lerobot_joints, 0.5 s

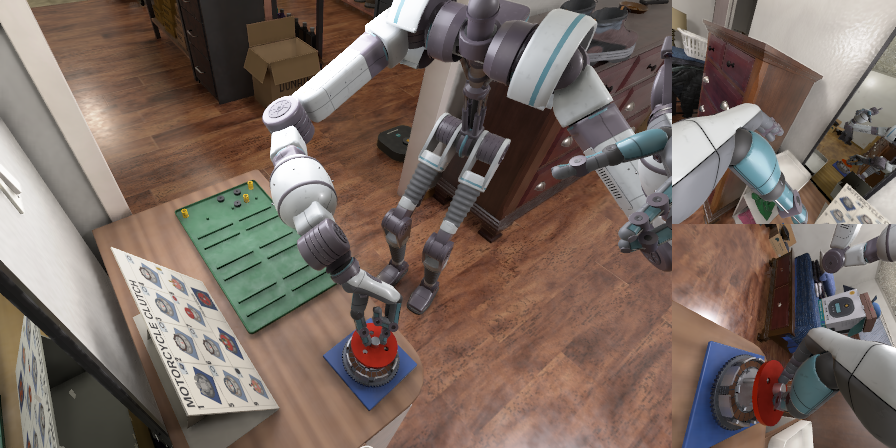R joints 91 16 -75 78 101 -54 -102, 755 215 121, 42 43 -80, -71 70 1, 8, tips 21 35 153, 24 70 156, 9 56 79. L joints 47 56 24 138 52 -91 94, 598 407 558, 67 -50 -54, -64 -76 -9, 119, tips 21 13 152, 30 -130 154, 6 -130 154. Torso joints 449. Base. Camera 1135 363 899, -54 -41 -73, -64 76 5
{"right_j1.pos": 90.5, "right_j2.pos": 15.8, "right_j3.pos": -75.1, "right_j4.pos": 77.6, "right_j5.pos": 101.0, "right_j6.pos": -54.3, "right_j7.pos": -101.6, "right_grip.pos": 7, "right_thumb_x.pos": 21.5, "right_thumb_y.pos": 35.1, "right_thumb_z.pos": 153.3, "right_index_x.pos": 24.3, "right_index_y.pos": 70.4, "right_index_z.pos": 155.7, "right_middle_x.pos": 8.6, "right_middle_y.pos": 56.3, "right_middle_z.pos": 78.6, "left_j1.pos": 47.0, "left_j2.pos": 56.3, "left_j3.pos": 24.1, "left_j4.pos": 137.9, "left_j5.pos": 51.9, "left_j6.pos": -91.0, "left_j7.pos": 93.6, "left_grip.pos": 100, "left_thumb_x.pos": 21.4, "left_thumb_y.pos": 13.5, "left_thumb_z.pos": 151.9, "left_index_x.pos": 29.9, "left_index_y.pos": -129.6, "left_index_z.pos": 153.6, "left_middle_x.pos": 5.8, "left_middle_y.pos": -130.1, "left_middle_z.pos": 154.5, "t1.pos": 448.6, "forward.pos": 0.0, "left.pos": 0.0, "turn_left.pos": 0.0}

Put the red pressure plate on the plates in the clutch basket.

{"right_j1.pos": 89.8, "right_j2.pos": 15.3, "right_j3.pos": -74.2, "right_j4.pos": 76.1, "right_j5.pos": 102.6, "right_j6.pos": -55.8, "right_j7.pos": -104.9, "right_grip.pos": 0, "right_thumb_x.pos": 23.1, "right_thumb_y.pos": 48.0, "right_thumb_z.pos": 150.3, "right_index_x.pos": 26.4, "right_index_y.pos": 57.3, "right_index_z.pos": 151.5, "right_middle_x.pos": 8.6, "right_middle_y.pos": 56.4, "right_middle_z.pos": 78.6, "left_j1.pos": 47.0, "left_j2.pos": 56.3, "left_j3.pos": 24.2, "left_j4.pos": 137.9, "left_j5.pos": 51.9, "left_j6.pos": -91.0, "left_j7.pos": 93.6, "left_grip.pos": 100, "left_thumb_x.pos": 21.3, "left_thumb_y.pos": 13.5, "left_thumb_z.pos": 151.9, "left_index_x.pos": 29.9, "left_index_y.pos": -129.5, "left_index_z.pos": 153.6, "left_middle_x.pos": 5.8, "left_middle_y.pos": -130.1, "left_middle_z.pos": 154.5, "t1.pos": 448.6, "forward.pos": 0.0, "left.pos": 0.1, "turn_left.pos": 0.0}
